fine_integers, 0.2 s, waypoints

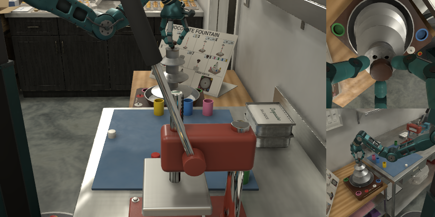R 403 479 1084, 0 0 -100, -76 -64 0, 36, tips 0 -26 152, 23 13 152, -23 13 153. Base. Camera 916 -831 1458, -35 83 -43, 92 39 0
40344,47853,108362,28463,-13224,-13,3594,0,-2628,15244,2275,1313,15209,-2274,1313,15265,0,0,0

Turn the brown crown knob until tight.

40361,47828,108338,28899,-12189,6,3624,0,-2613,15243,2287,1305,15182,-2270,1353,15281,6,-3,1
